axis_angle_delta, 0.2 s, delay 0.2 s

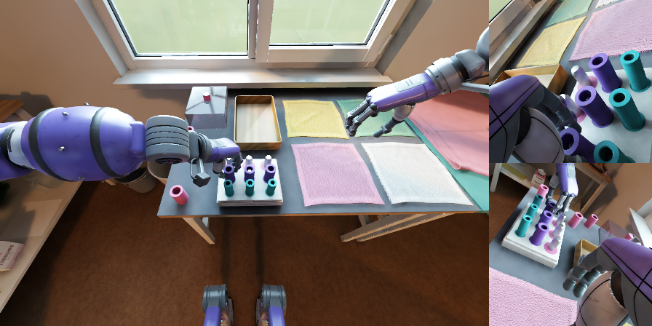R 486 -311 199, 0 0 -100, 20 98 0, 46, tips 15 17 125, 23 77 126, 6 77 125, -10 40 66. L 436 45 89, 0 -1 -100, -70 71 0, 23, tips 14 -27 124, 24 -65 126, 6 -65 125, -11 -43 55. Base. Head 0 55. Camera 182 0 493, 57 0 -82, 0 -100 0

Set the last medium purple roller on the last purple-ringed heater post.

right gripper: 4.5; thumb: 0.0 0.0 0.0; middle: 0.0 -0.1 0.0; ring: 0.0 0.0 0.0
left position: 0.0 0.0 0.0; gripper: 2.8; thumb: 0.0 0.2 0.0; index: 0.0 -0.3 0.0; middle: 0.0 -0.3 0.0; ring: 0.0 0.0 0.0
base: 0.0 0.0 0.0
head: -0.2 0.0
